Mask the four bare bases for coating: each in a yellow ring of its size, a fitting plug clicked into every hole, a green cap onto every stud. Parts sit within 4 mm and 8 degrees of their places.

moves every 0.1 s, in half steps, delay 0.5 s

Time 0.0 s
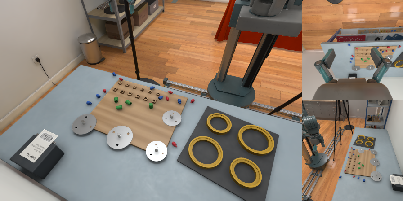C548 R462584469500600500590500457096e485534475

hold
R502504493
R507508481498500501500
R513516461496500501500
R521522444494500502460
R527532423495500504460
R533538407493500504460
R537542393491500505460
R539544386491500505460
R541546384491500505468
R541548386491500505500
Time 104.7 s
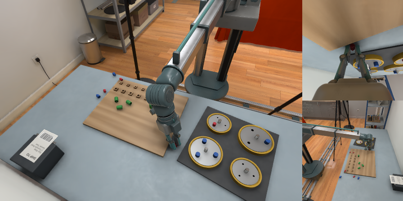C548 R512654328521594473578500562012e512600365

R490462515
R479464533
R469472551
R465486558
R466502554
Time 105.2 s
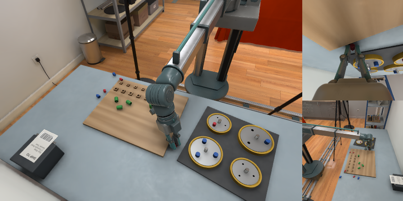C548 R512653328521594473578500562011e512599365

R476516538502500499500
R487522520
R496520507
R498516501
R498510501
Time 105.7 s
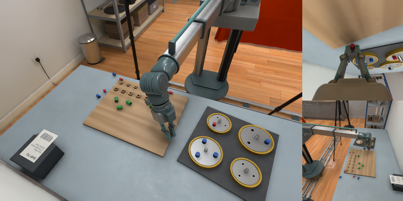C548 R507646335521594473578501562011e508593372

hold
hold
hold
R500500500500500500513
hold
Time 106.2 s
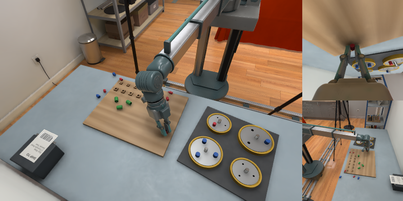C548 R504650340521594473578500562011e505596377

hold
hold
hold
hold
hold
hold
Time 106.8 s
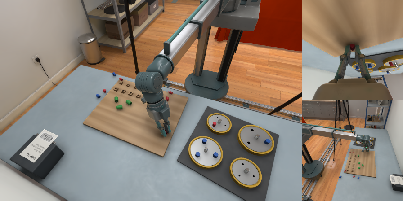C548 R504651340521594473578500562014e505597377

R500490500
R500480500498500499500
R497470503493500496500
R492468509486500489500
R487484512481500485500
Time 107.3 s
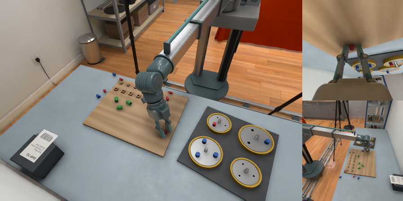C548 R504651340521594473578500562025e505597377

R485506513480500483500
R488520510486500487500
R493524506492500494500
R499518502
R500514500
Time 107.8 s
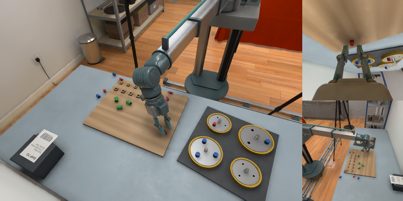C548 R503646341525592469578500562025e503594379

R500508500
hold
hold
hold
R500502500
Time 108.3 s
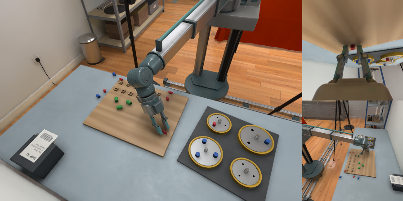C548 R501649343531587461578500562025e498599385

hold
R500502500
R500502500500500500475
hold
hold
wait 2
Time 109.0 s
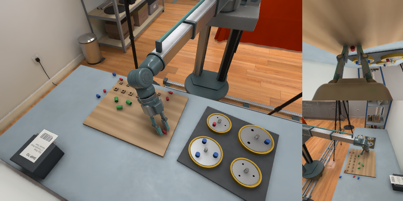C548 R501650343531587461578500562025e498600386

hold
hold
hold
R500498500
R500486500
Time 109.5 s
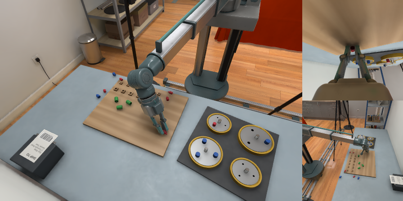C548 R501651343531587461578500562012e498600386

R503470497500498500500
R515456487508490506500
R532450474517480516500
R553456455527468528500
R570464442534458538500
R582478432538452545500
